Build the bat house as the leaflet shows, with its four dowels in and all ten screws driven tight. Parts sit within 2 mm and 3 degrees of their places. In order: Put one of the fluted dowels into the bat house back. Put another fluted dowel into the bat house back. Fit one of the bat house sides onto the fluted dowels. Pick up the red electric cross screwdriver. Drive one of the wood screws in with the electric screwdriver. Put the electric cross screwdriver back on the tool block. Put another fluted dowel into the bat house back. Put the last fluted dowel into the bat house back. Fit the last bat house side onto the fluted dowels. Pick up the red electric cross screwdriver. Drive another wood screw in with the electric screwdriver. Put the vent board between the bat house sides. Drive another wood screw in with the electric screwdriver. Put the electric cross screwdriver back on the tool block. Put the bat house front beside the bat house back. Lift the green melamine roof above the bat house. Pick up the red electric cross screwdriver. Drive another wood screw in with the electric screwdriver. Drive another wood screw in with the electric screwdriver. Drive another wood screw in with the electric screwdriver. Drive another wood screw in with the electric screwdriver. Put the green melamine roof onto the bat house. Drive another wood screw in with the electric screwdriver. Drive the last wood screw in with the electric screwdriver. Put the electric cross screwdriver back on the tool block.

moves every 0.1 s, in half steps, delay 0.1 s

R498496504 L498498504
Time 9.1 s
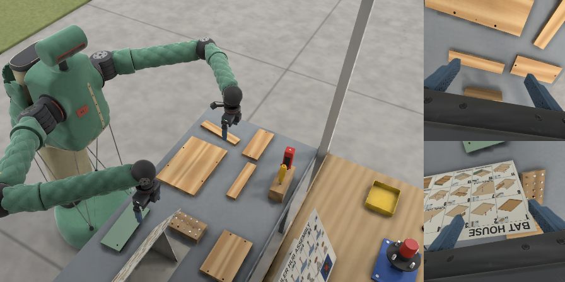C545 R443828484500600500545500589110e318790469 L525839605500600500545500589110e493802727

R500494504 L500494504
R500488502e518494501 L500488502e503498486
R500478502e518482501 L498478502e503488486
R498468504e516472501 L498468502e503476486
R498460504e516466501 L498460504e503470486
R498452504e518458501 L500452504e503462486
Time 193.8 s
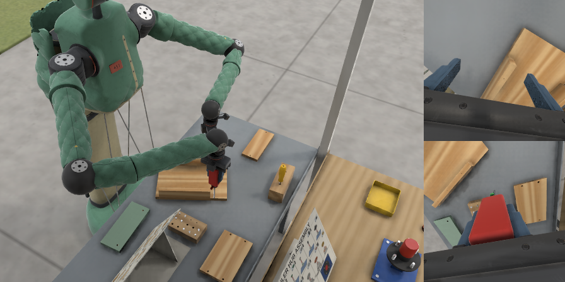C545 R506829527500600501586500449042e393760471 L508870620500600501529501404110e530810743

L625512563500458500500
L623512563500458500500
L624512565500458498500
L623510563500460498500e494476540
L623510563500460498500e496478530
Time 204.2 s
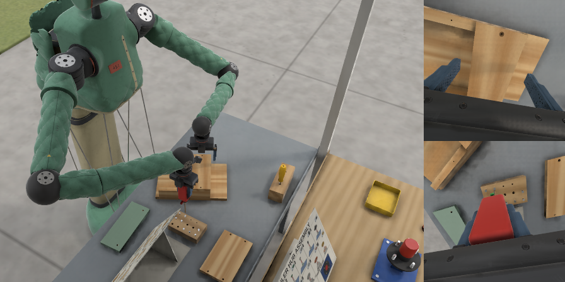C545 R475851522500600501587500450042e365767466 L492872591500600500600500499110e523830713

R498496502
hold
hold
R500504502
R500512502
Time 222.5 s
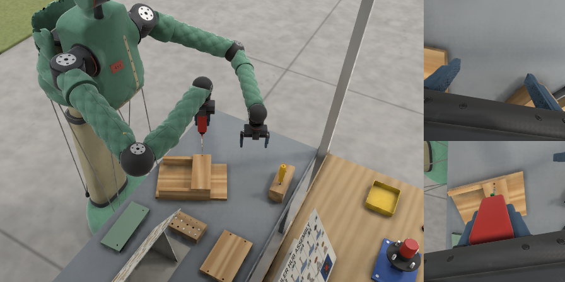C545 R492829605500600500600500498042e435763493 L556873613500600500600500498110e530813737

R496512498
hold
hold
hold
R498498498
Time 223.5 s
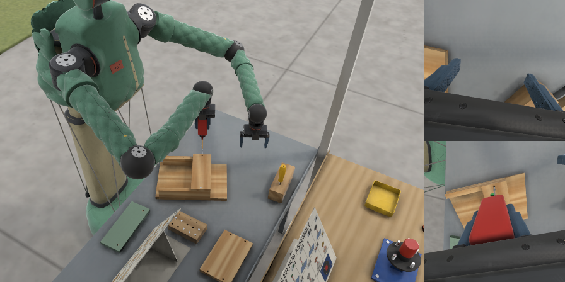C545 R493834605500600501600500498042e435767493 L556872613500600500600500498110e530813737

R498508502
R496508500
R496508498
R496506500
R496506500
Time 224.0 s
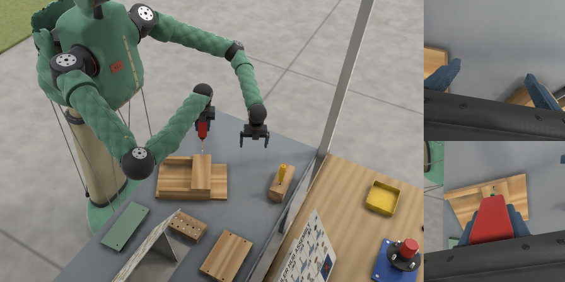C545 R493837605500600501600500498042e435769494 L556872613500600500600500498110e530813738

R496508500
R498508500
R498508500
R498506500
R496506500
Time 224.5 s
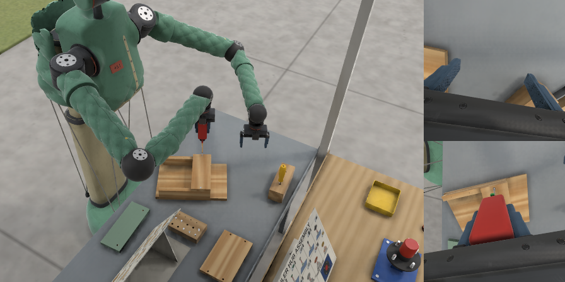C545 R493840605499600501600501498042e435771494 L556872613500600500600500498110e530813737

R496508500
R498510500
R496496500
hold
R498496498
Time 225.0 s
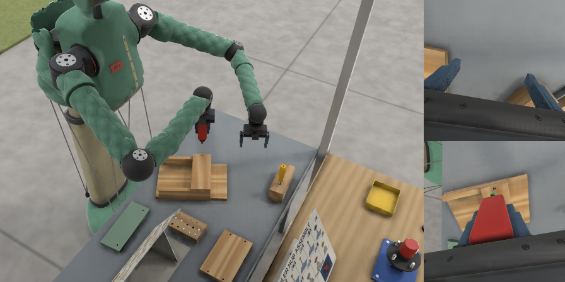C545 R492841605500600501600500498042e435772494 L556872613500600500600500498110e530813737

hold
hold
hold
hold
R498502500
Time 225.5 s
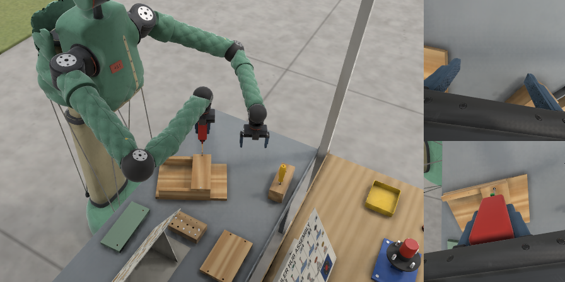C545 R493841605499600501600501498042e435772494 L556872613500600500600500498110e530813737

R498508500
R496514500
R496520500
R496524498
R496528498
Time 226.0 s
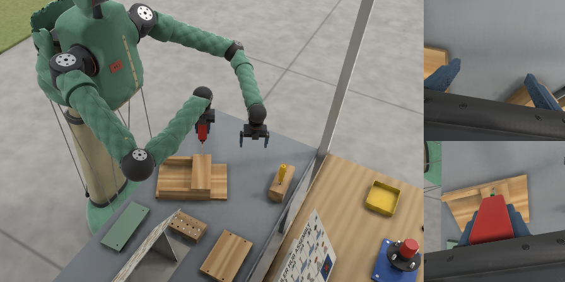C545 R493841605500600501600500498042e435772494 L555872613500600500600500498110e530813737

R496530498
hold
hold
R496530498
hold
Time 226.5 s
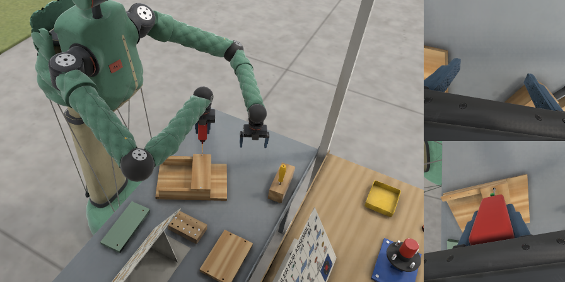C545 R493841605499600501600501499042e435772494 L556873613500600500600500498110e530813737

hold
hold
R496530498
hold
hold
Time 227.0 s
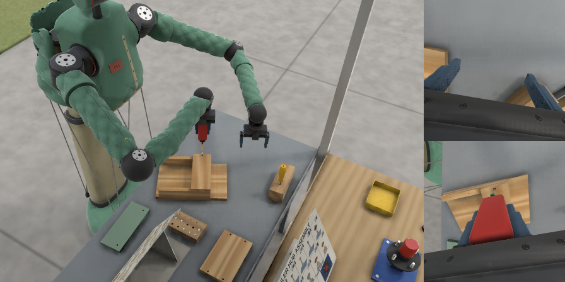C545 R493842605499600501600501499042e435773494 L556872613500600500600500498110e530813737

hold
hold
hold
hold
hold
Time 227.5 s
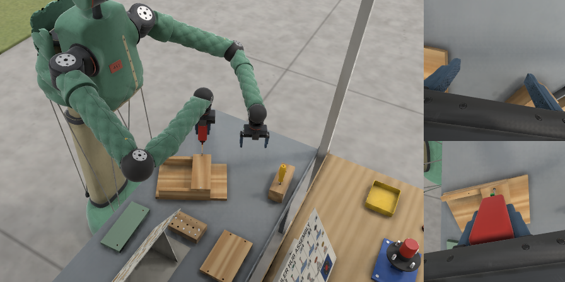C545 R493842605499600501600501499042e435773494 L556872613500600500600500498110e530813737

R496526500
R496528500
R496530498
hold
R496530498
